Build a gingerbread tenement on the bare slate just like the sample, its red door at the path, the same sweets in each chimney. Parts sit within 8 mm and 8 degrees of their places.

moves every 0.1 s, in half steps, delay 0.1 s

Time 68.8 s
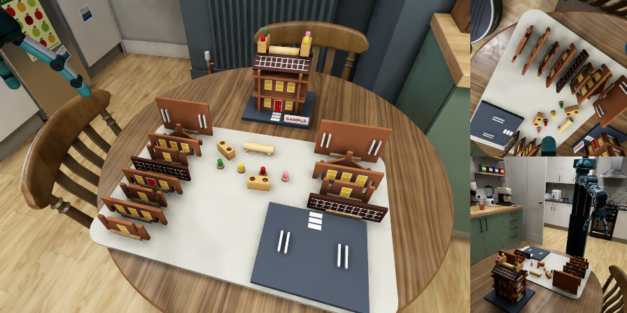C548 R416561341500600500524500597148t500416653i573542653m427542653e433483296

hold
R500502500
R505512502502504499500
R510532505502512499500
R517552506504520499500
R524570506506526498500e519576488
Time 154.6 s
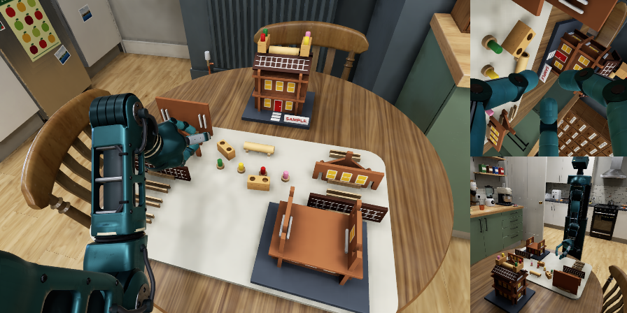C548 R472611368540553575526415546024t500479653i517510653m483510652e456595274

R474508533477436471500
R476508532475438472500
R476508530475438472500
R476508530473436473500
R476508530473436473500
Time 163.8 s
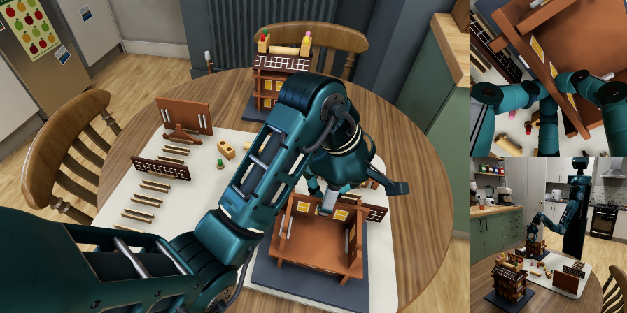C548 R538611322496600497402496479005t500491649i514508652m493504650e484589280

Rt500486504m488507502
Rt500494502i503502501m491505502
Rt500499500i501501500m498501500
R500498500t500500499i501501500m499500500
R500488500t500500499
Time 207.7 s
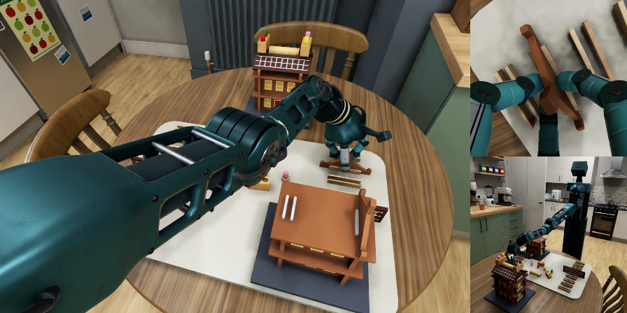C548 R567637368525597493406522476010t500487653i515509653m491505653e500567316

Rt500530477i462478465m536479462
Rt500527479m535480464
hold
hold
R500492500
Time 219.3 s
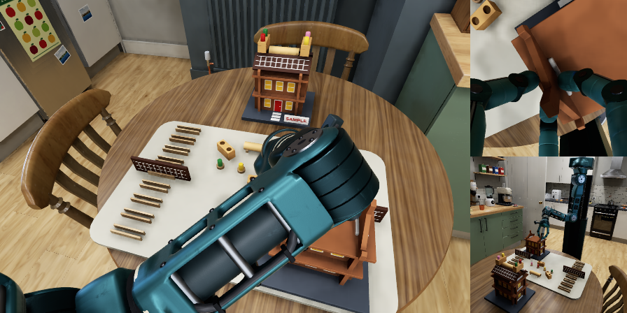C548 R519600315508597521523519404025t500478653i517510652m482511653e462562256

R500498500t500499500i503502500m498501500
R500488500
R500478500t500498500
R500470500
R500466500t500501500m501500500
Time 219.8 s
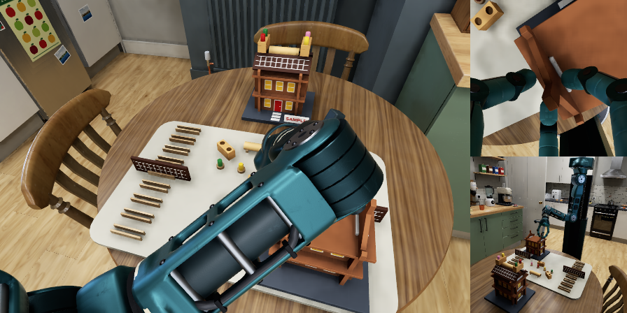C548 R519597315508597521523519404029t500477653i520512652m480512653e462562256

R500464500t500505498i495497498m505497498
R502462501t500502500i498499500m502499500
R513458502t500504499i495497499m505497498
R527458507t500499501i501501501m499501501
R542472517498506501500
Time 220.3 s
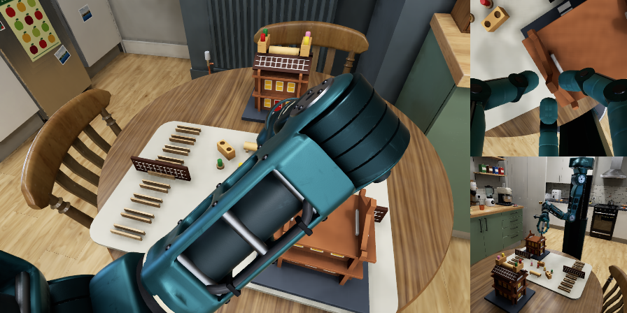C548 R521586316508597521523519404021t500481652i516509652m484509652e468562259

R555492525496512501500
R565514535494520502500t500499500
R568530540492530500500
R569544542489534499500
R566554541488534495500
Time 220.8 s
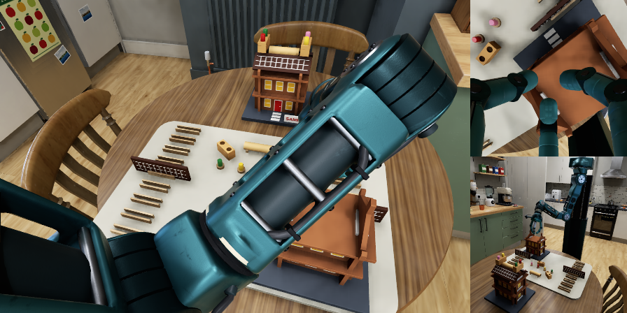C548 R538590324510599513502513401025t500479652i518511652m482510653e480558267

R564564540486534489500
R561574538487532485500
R556582534486528481500
R548588528487522479500
R534584515490516480500
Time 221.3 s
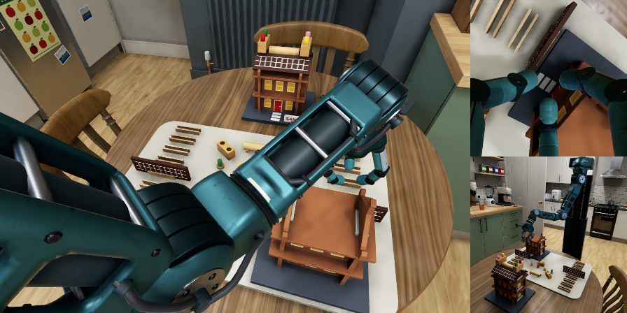C548 R552607333521598498479502402025t500479652i518511652m482510653e485555274

R520578504492510481500
R507562496495504485500
R500544492499502488500
R496522493
R497508497
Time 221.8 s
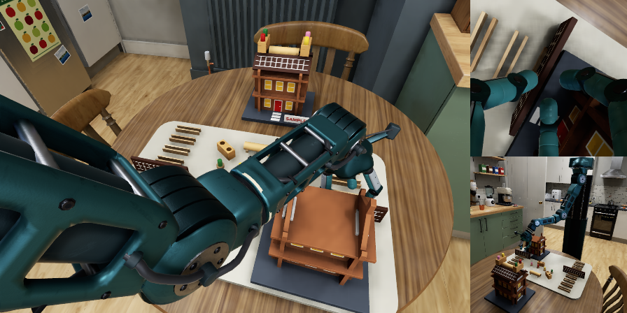C548 R556623333533594491472500404025t500479652i518511652m482510653e485554278

hold
hold
R499516498
R499530498
R499536498
R500534500t500503500i498499500m503498500
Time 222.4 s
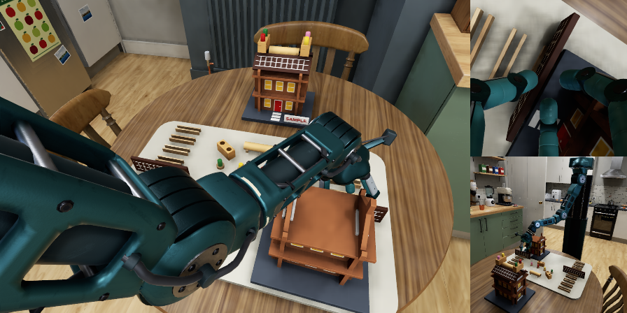C548 R556626332533594491472500404025t500479652i518511652m482510653e485554278

R500530500t500505500i496498500m505497500
R500522500
R498514501t500505500i496498500m505497500
Rt500505500i496498500m505497500
R500500500t500505500i496498500m505497500
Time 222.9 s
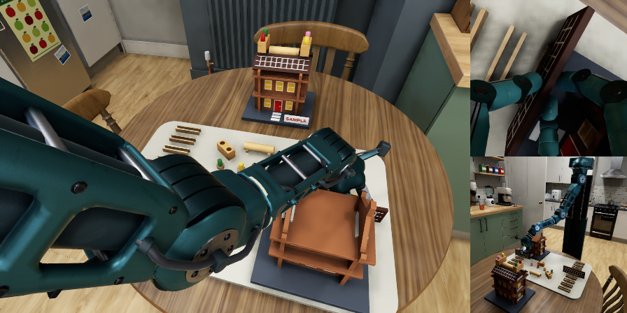C548 R556633332533594491472500404016t500484652i515509652m487508653e487552280

Rt500499500i495497500m501500499
Ri495497500
Ri494497499
Rt500501499i494497499
Ri494497499
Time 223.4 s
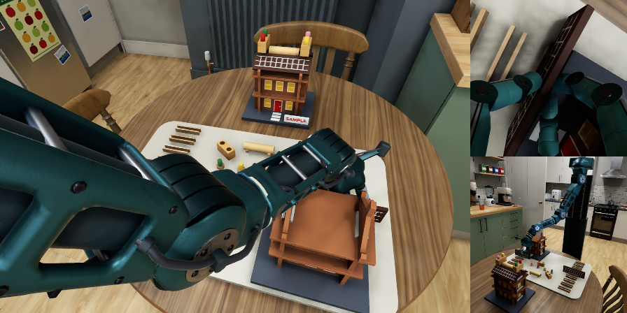C548 R556633332533594491472501404011t500483653i510506653m488507652e487552280

Rt500508497i491495495m507496496
Rt500521489i477487481m523487484
Rt500532479i466480466m534481470
Rt500534476i464479463m532482470
R500496500i466480464m532482469
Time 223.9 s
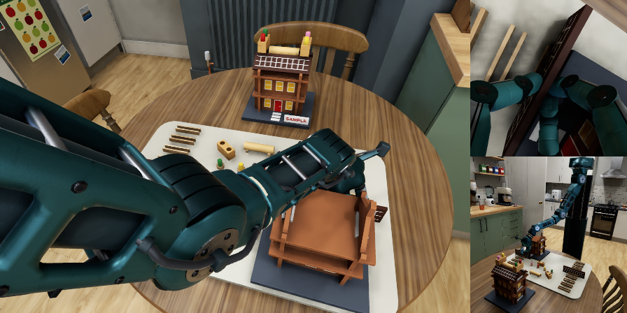C548 R556633332533594491472500404002t500485652i505503651m494503649e487552280

R500486500i466480465
R500474500t500533477
R501458504i465480463
R500442506496498501500
R500420508490496501500
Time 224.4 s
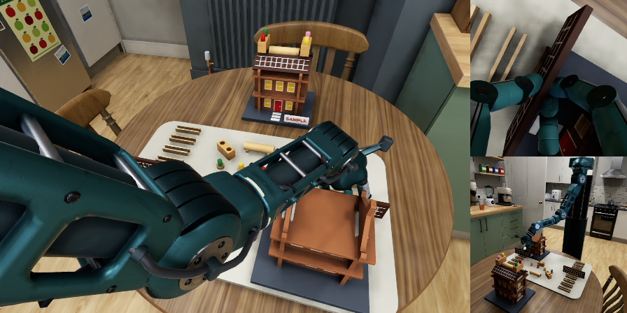C548 R556627333533594491472501404001t500485652i505503651m494503649e485554278

R500404506484494503500
R498394499478492504500
R493388492475492505500
R486388479472494504500
R478392469468496505500
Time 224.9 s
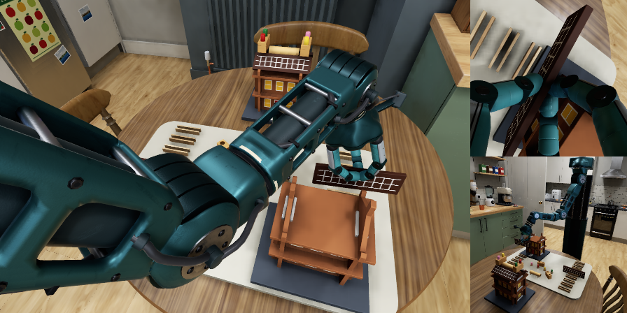C548 R555601332532592478479484404001t500485652i505503651m495503649e487552282

R472402454464498506500i465480464
R465412446462500507500
R460432437461502508500
R457456431461506508500
R456482436459506508500
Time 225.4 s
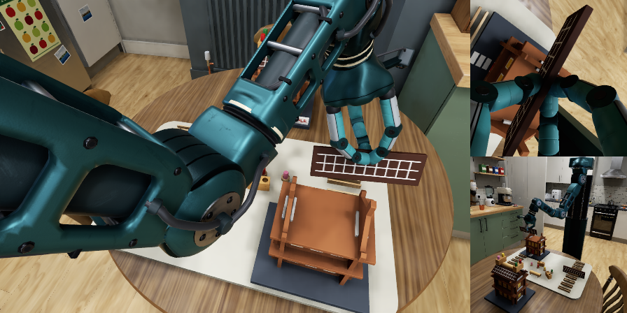C548 R547579318527583451481455413001t500485652i505503651m495503649e487550286

R458502442459508510500
R458522456460508512500
R460536470462510513500
R467548487468508512500
R477554500476508509500
